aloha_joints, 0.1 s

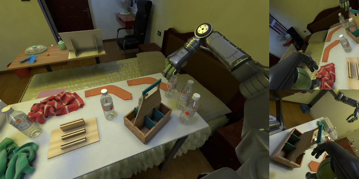R joints 81 61 -62 68 118 -98 -95, 498 -375 1085, 21 8 -97, -24 97 2, 48, tips 15 15 124, 24 79 125, 6 78 125, -10 40 66, -21 39 59. L joints 100 55 -69 65 110 -84 -37, 563 341 1219, 9 -9 -99, -62 78 -13, 23, tips 15 -28 124, 24 -65 126, 6 -66 126, -10 -41 66, -22 -39 59. Torso joints 460. Base. Camera 103 -28 1434, 69 -25 -68, -34 -94 0
[1.748, 0.962, -1.196, 1.130, 1.924, -1.470, -0.645, 0.24, 0.015, -0.028, 0.124, 0.024, -0.065, 0.126, 0.006, -0.066, 0.126, -0.010, -0.041, 0.066, -0.022, -0.039, 0.059, 1.407, 1.065, -1.083, 1.186, 2.066, -1.715, -1.659, 0.50, 0.015, 0.015, 0.124, 0.024, 0.079, 0.125, 0.006, 0.078, 0.125, -0.010, 0.040, 0.066, -0.021, 0.039, 0.059, 0.460, 0.000, 0.000, 0.000]

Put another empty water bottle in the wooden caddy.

[1.748, 0.961, -1.196, 1.128, 1.923, -1.470, -0.647, 0.24, 0.015, -0.028, 0.124, 0.024, -0.065, 0.126, 0.006, -0.066, 0.125, -0.010, -0.041, 0.065, -0.021, -0.039, 0.059, 1.282, 1.268, -1.025, 1.353, 2.145, -1.644, -1.794, 0.51, 0.015, 0.014, 0.124, 0.024, 0.079, 0.125, 0.006, 0.078, 0.125, -0.010, 0.040, 0.065, -0.021, 0.040, 0.059, 0.460, 0.000, 0.000, 0.000]
